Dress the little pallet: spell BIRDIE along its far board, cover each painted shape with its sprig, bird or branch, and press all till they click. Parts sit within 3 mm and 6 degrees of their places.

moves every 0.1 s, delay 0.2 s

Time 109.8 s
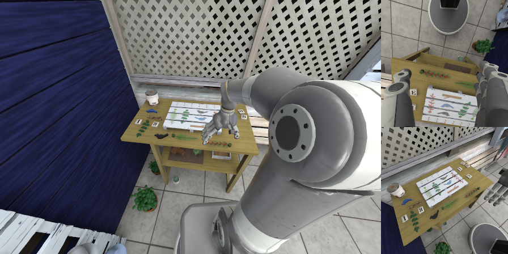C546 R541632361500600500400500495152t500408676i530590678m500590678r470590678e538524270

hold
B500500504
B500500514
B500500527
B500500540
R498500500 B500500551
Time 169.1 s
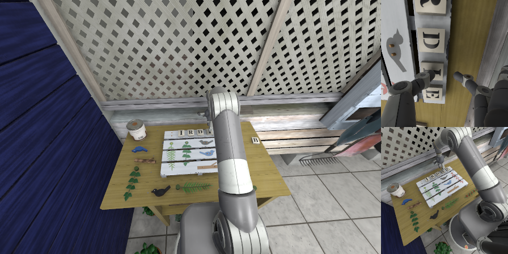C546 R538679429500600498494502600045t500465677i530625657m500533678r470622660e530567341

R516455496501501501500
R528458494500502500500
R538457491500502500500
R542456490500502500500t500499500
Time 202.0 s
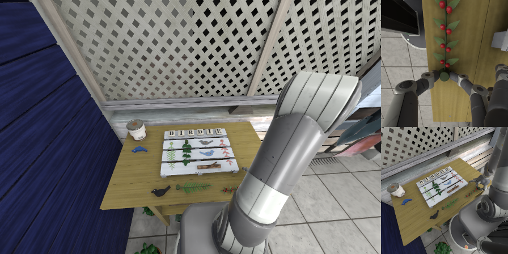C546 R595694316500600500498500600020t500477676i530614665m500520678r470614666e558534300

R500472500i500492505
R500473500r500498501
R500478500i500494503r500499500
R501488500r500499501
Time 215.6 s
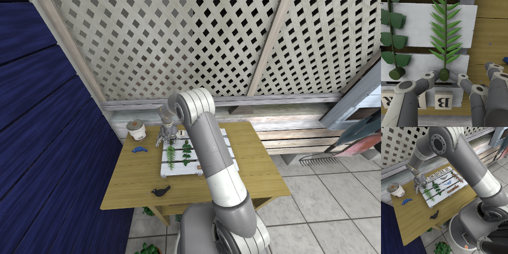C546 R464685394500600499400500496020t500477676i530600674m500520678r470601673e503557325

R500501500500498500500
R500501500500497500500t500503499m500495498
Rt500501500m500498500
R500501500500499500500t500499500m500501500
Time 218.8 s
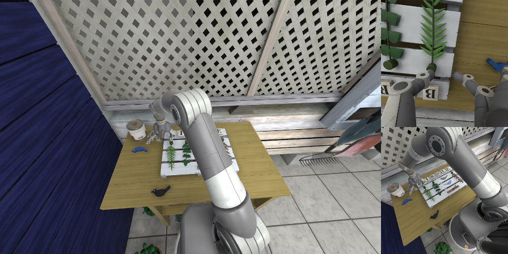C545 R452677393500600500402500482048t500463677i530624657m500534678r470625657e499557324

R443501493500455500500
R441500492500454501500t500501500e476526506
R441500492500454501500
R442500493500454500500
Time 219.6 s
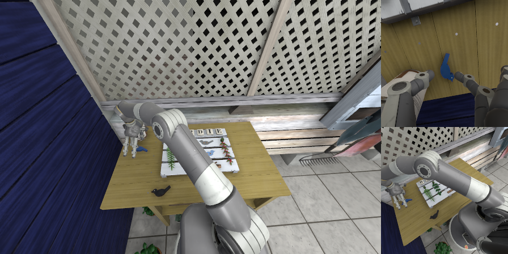C546 R405677387501600499493499400047t500464676i530624657m500534678r470625657e480581328

hold
R500500500
hold
hold
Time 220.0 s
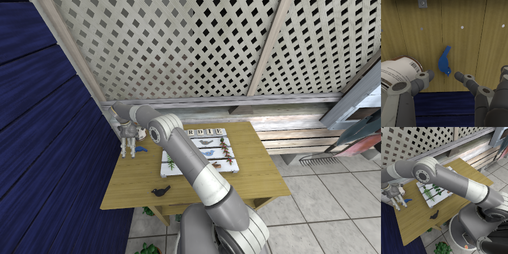C546 R403677387500600500498500400047t500464676i530624657m500534678r470625657e478583328

R501504500
R501510500
R501517500
R500522500500499500500
R500522500
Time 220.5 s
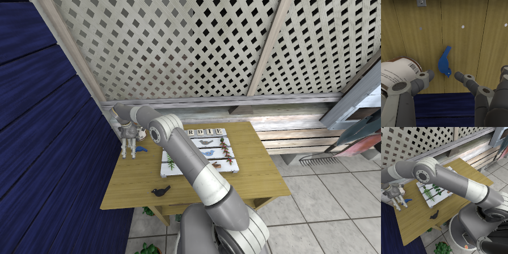C546 R403681387500600500497500400047t500464676i530624657m500534678r470625657e478584328

R500519500
R501519500
R501519500t500504500m500496500
R500515500t500511500m500488500
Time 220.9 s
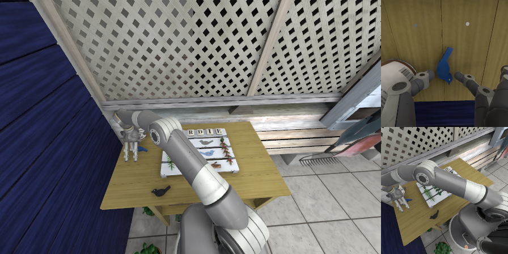C546 R403691387500600500498500400047t500464676i530624657m500534678r470625657e477589330

R500509500t500503499i500498502m500496499r500497502
R500503500t500503500i500501500m500498500r500500499
Rt500501500m500499500r500501499
Rt500503500i500498502m500495500r500499501
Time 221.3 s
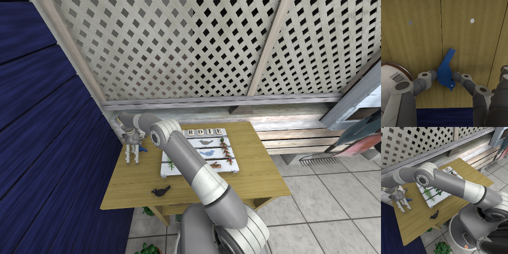C546 R403695387500600500498500400036t500469676i530625657m500528678r470623658e476591330

Ri500496504m500495499r500497503
R500499500t500501500i500500499m500499500r500500501
R500497500t500502499i500499500m500498499r500498502
R500491500i500498502r500496504
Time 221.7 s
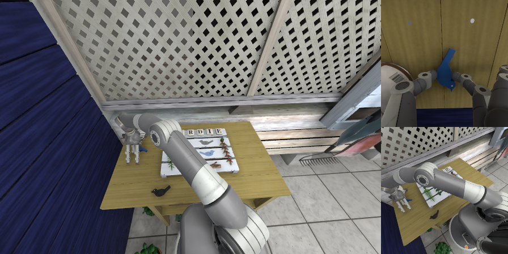C546 R403695387500600500498500400033t500470676i530622660m500527678r470622659e476591330

R501486500t500503499i500495504m500496499r500493506
R501481500i500494505r500495504
R500480500i500497502r500499501
R500487500i500502498r500499500
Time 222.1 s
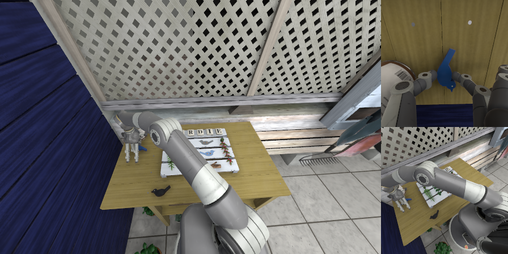C546 R403690387500600500498500400033t500471676i530616664m500527678r470617663e477588330

Rr500499501
hold
Rr500497502
R502498499500501500500i500505496r500501499
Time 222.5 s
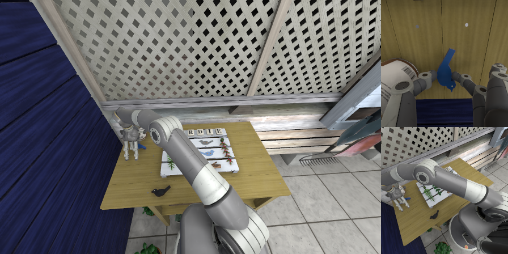C546 R403686387500600500498500400033t500471676i530613667m500527678r470617664e478587329

R509490498500506500500
R519480498500513500500r500499500
R536472497500524500500
R551471494499535500500
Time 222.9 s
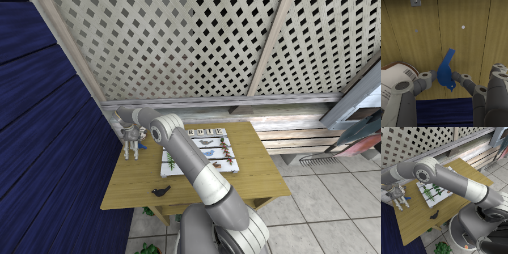C546 R408682386500600500488500401033t500471676i530613666m500527678r470616664e481580328

R558481493499540500500
R560493493500541499500
R561499493499542499500
R560499493499542500500e522470482
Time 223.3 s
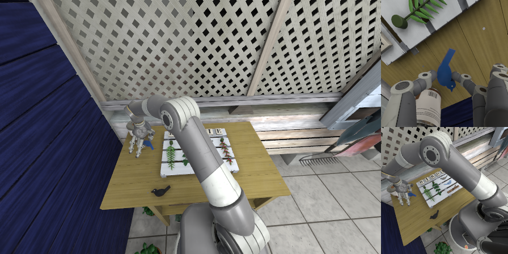C546 R432674384500600501435500424033t500471676i530614666m500527678r470613665e495559323

R561499493499542499500
R561499493499542499500
R560500493500541499500
R560500493500541499500
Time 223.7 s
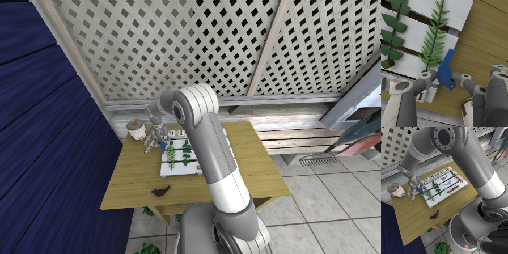C546 R459674380500600500402500480033t500471676i530614666m500527678r470613665e505547315

R560500493499541499500
R560500493499541500500
R561500493500542500500
R561499493500542499500
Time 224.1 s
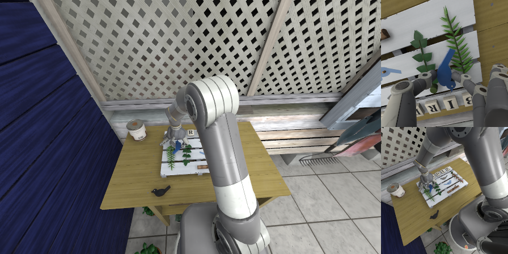C546 R489674377499600500414499551033t500471676i530614666m500527678r470613665e513539308

R560499493499541499500
R559500493499541499500
R558504493499540499500e508497497
R553507494500536499500e505500501
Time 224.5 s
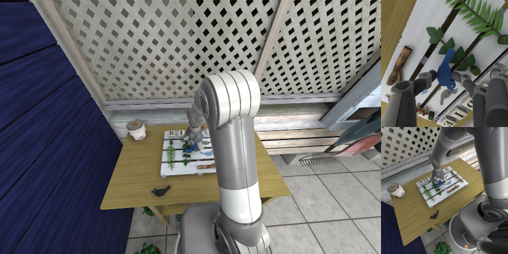C546 R513674374500600500455500589033t500471676i530614666m500527678r470613665e520535304

R540512495500527499500
R525516497500517499500
R511516499500508499500
R502513500
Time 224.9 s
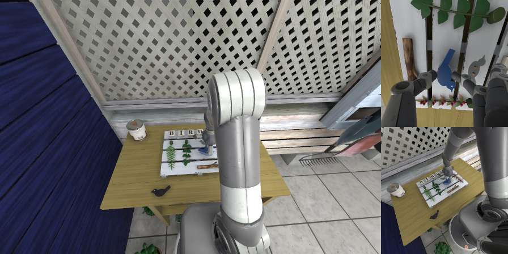C546 R532680371500600500499500600033t500471676i530614666m500527678r470613665e522536306

R500510500
R500509500
R500505500
hold
